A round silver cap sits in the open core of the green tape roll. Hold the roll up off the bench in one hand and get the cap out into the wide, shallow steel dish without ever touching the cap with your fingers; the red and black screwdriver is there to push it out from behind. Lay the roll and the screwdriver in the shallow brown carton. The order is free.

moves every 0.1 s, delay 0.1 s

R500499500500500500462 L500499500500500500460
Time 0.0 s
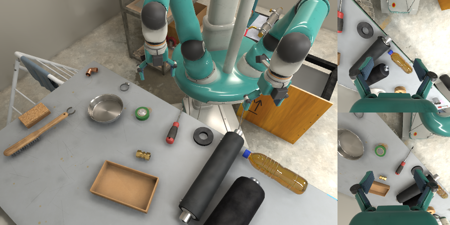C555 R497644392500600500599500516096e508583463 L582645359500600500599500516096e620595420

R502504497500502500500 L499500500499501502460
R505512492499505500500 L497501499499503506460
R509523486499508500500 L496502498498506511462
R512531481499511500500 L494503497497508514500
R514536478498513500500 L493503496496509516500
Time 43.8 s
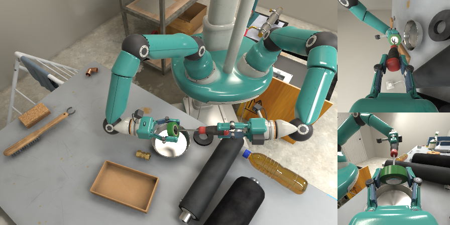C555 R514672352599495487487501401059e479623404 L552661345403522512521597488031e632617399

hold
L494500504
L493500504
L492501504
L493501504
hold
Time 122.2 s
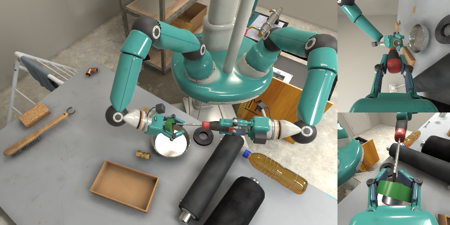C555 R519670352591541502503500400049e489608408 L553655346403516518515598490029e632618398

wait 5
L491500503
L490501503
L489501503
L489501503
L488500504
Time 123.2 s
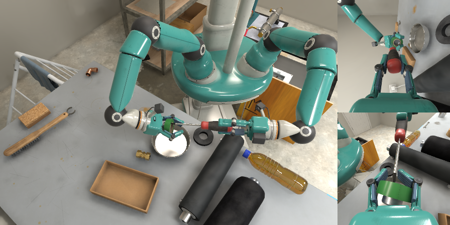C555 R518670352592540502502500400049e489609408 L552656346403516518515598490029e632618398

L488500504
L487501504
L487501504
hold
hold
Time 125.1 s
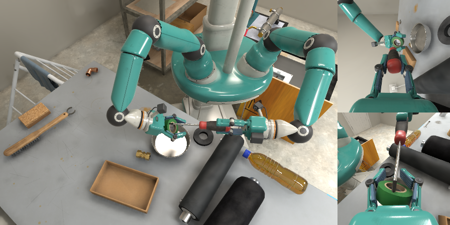C555 R520670352591541502503500400054e489608408 L550656346403515517514599490029e631618398

hold
hold
R501499500500500503500
R501500500500500507500
R501501501500500509500
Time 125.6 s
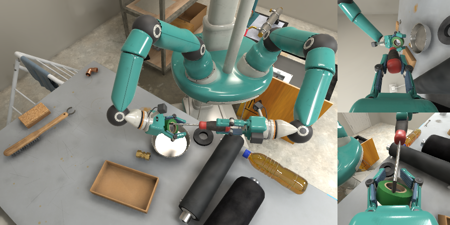C555 R520671352590543502502500400054e490608408 L550656346403516517514599490029e631618398

R501501501500499509500 L497500502
R501501500500499509500
R501500499500500509500 L496500502
R501500500499500509500
R501500501499499508500
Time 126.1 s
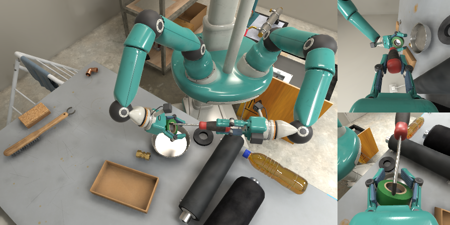C555 R519672352583556502502501400055e492605410 L550656346403515518514599490029e631618398

R502500500500500506490
hold
hold
hold
hold
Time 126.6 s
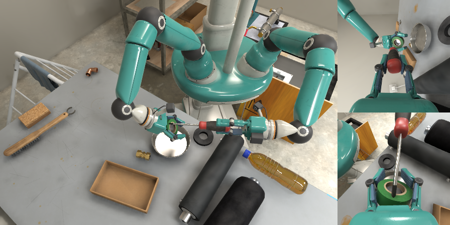C555 R519673352580560502502501400055e493603411 L550656346403515518514599490029e631618398

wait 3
L500500502
L504499502
L508499501
L511498500
R501499501500498500500 L511496500500500498500
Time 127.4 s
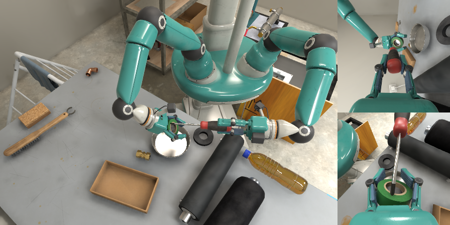C555 R519672352579561502502501400054e493603411 L552656346403516518515598490029e632618398

R503501502501496499500 L508496502500499496500
R504504503502495499500 L505495503500497494500
R505505504502494499500 L504494505501497491500
R506505505502493499500 L504493505501497489500
R507506505502492499500 L504493505501497489500
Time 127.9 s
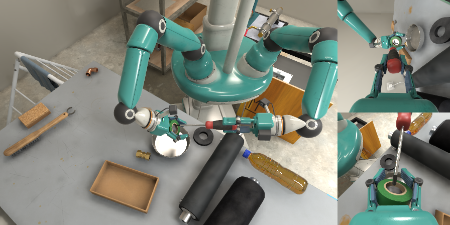C555 R521674353580560509510503401054e493605408 L556654347404525515524597491029e634613401

R507507504502491499500 L504493505502496489500
R507508504502491499500 L503494505502496488500
R507507504503491499500 L503494505503496488500
R507507505503491499500 L502494504503497488500
R507506504502491499500 L501495503503497488500
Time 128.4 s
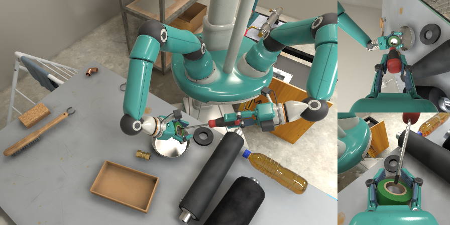C555 R525679355578558524525507403054e494610402 L558652349411545510545589497029e635605408

R506506504502492499500 L500496503503498489500
R505505503502493499500 L500495502503498491500
R504504503502494499500 L500496502503498493500
R503502502501496500500 L500497501502498495500
R502500502
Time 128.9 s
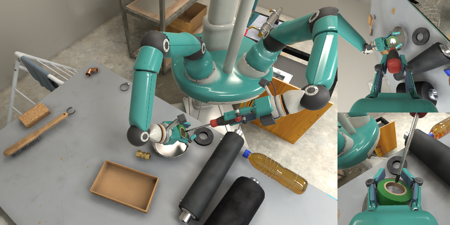C555 R528682357575555538539510408054e496614396 L558650350421560509561579504029e632602410

hold
hold
hold
L497501501
L493504502
L490506502
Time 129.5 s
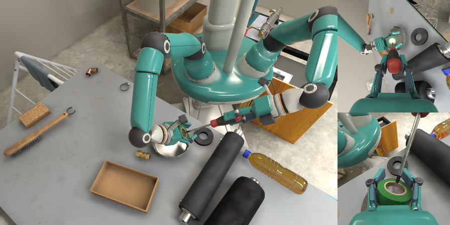C555 R528683357574555539540510409054e496615396 L558650350422562509562578505029e631602410

L489506501
L489506501
L490506501
L491505501
L493503501
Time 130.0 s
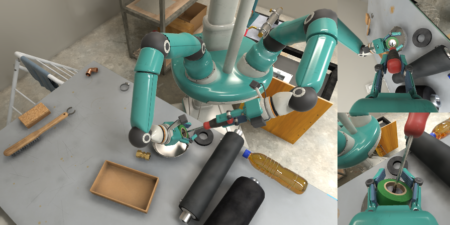C555 R528683357574555539540510409054e496615396 L552654351422562509562578505029e628604409

L494502501
L494503501
L493504501
L492504501
L491505502
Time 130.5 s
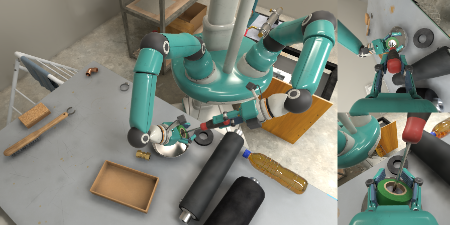C555 R527683357574554539540510409054e496615396 L550656351422562510562578505029e627605408

L491505502
L490506502
L490506502
L489507503
L489508503
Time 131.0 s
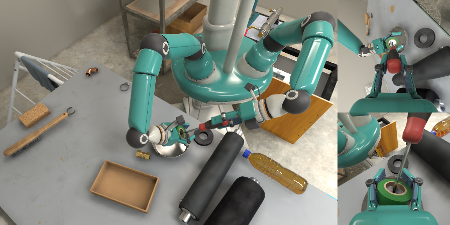C555 R527684357575554539539511409054e495616396 L549656350422562509562578505029e626605408

hold
hold
hold
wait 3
L489507504
L489508504
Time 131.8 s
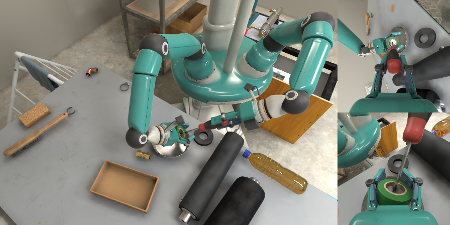C555 R526684357575554538539511409054e495616395 L549657350422561509562578505029e626605408

hold
L489508503
L489508503
L488509504
hold
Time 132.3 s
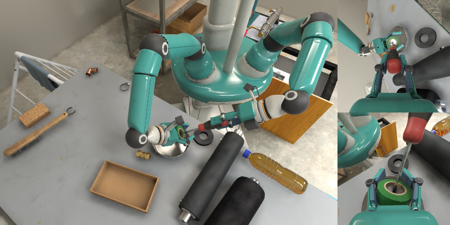C555 R526684357575554538539511409054e495616395 L548657350422561509562578505029e626605408

L488509505
hold
R509493500499498501500 L488510504
L487510504
hold
R509492500 L487510505
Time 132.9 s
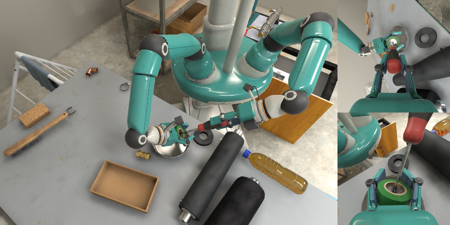C555 R526684357576553539539511409054e495616395 L548657350422561509562578505029e625605408

hold
hold
L487510505
L488510505
hold
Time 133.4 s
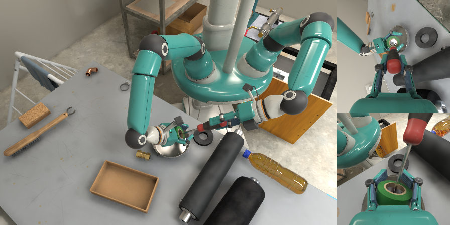C555 R526684357576553539539511409052e495616395 L548657350421561508562579505028e625605408

hold
hold
hold
L490509505
hold
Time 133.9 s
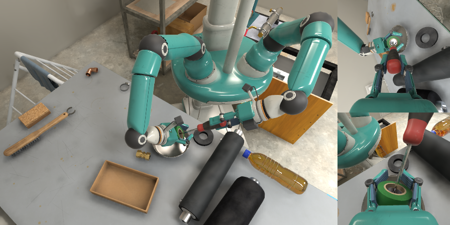C555 R526684357576553539539511409052e495616395 L548657350421561508561579505028e625605408

hold
hold
hold
hold
hold
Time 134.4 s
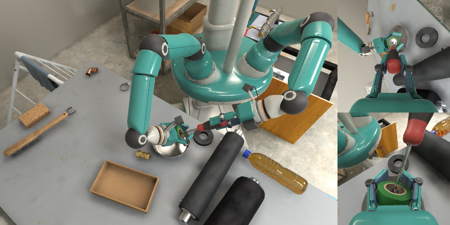C555 R526684357576553539539511409051e495616395 L548657350421561508561579505028e625605408

hold
hold
hold
hold
hold
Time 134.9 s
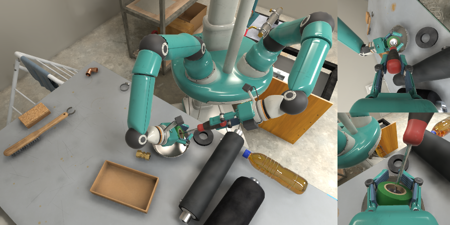C555 R526684357576553539539511409051e495616395 L548657350421561508561579505028e625605408

hold
hold
hold
hold
hold
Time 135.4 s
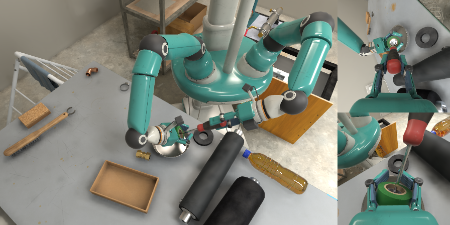C555 R526684357576553539539511409050e495616395 L548657350421561508561579505028e625605408

hold
hold
hold
hold
hold
